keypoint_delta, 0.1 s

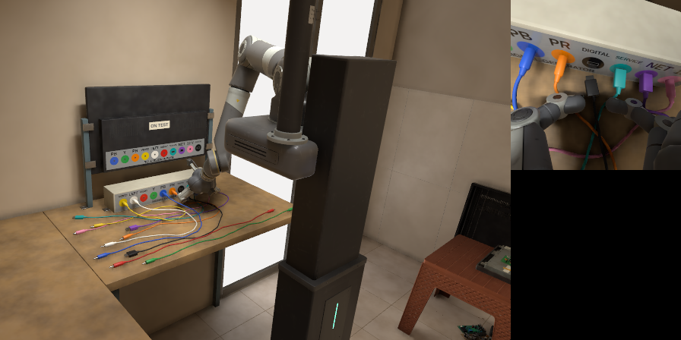R -212 656 1489, -41 75 51, 65 -14 74, 28, tips 0 -27 158, 30 125 157, 0 24 158, -30 124 158. Base. Camera 675, 3 33 94, 100 -8 0

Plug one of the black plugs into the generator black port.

R497498500510504502502506492t500505500i500500501m500497502r500501499 B500500500
